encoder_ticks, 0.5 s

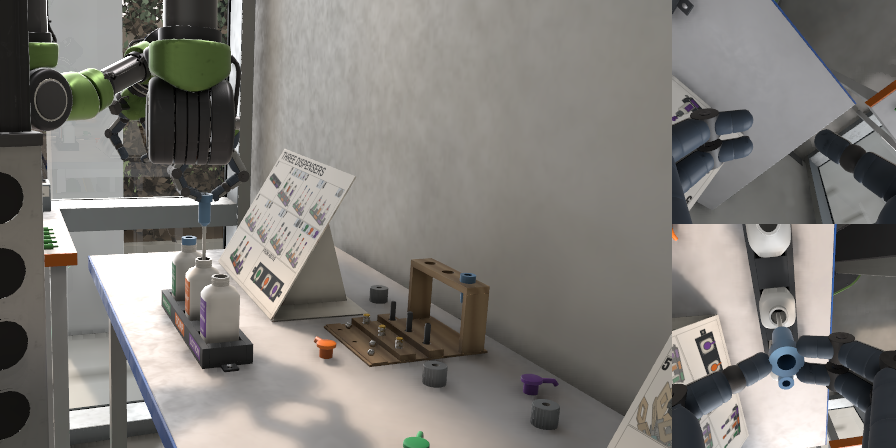R joints -60 -15 123 -35 -100 -107, 268 0 230, -8 3 -100, -93 36 8, 17, tips 0 -17 129, 12 17 131, -12 16 130. L joints 18 -7 118 -42 -107 -102, 367 385 242, 0 0 -100, -34 94 0, 45, tips 0 32 130, 12 -31 131, -12 -31 131. Torso joints 817. Base. Camera -479 -1051 464, 69 69 -20, 71 -70 5
1367,1876,3451,1646,913,825,17,0,-17,129,12,17,131,-12,16,130,2248,1968,3385,1569,829,888,45,0,32,130,12,-31,131,-12,-31,131,817,0,0,2048

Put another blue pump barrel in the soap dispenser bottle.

1368,1862,3347,1653,1012,893,2,0,-10,126,12,11,128,-12,11,128,2248,1968,3385,1569,829,888,45,0,32,129,12,-31,130,-12,-31,130,817,0,0,2048
